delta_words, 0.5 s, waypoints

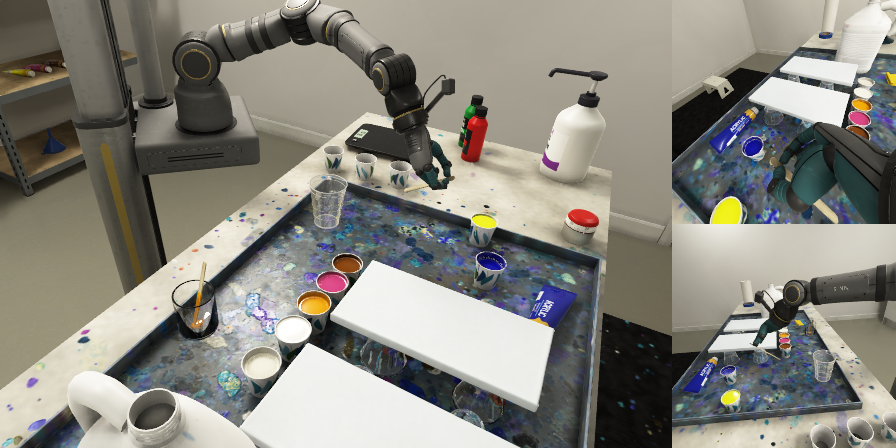R 226 417 736, 72 69 4, -32 38 -87, 1, tips 15 29 90, 16 47 91, 6 37 53. Camera 585, 3 58 82, 100 -5 0

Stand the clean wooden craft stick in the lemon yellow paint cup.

R right 136 up 2 away 21 tipnear 13 ccw 10 tipright 26 open 1t501504498i500497498m500500500
